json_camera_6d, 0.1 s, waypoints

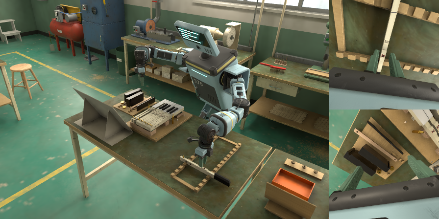R -181 -217 1975, -1 87 50, 24 49 -84, 110. L 208 295 1410, -1 86 51, 64 -38 67, 26. Base. Camera 1032, 1 -86 -50
{"right": {"position": [-0.181, -0.217, 1.975], "rotation": [0.971, -0.107, 0.214, 0.239, 0.488, -0.840], "gripper": 0.110}, "left": {"position": [0.208, 0.295, 1.410], "rotation": [-0.766, -0.335, 0.549, 0.643, -0.380, 0.665], "gripper": 0.026}, "base": [0.000, 0.000, 0.000]}

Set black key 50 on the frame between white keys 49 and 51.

{"right": {"position": [-0.180, -0.217, 1.975], "rotation": [0.971, -0.106, 0.215, 0.239, 0.486, -0.841], "gripper": 0.110}, "left": {"position": [0.208, 0.313, 1.420], "rotation": [-0.765, -0.335, 0.550, 0.643, -0.380, 0.664], "gripper": 0.026}, "base": [0.000, 0.000, 0.000]}
